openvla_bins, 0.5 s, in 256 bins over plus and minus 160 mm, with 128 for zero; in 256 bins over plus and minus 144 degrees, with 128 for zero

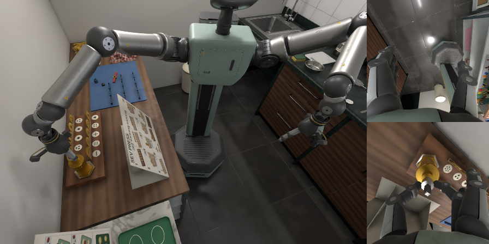R -494 149 780, -3 60 80, -86 -43 29, 23, tips 0 -22 145, 23 82 144, 0 19 146, -23 79 145. L 534 85 837, -4 61 79, -100 -4 -2, 126, tips 0 76 145, 23 -74 147, 0 -74 147, -23 -74 147. Base. Camera 1706, 4 -61 -79

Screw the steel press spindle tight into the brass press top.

128 128 129 127 151 158 16 128 128 128 128 128 128 128 128 128 128 128 128 128 128 128 128 128 128 255 128 128 128 128 128 128 128 128 128 128 128 128 128 128 128
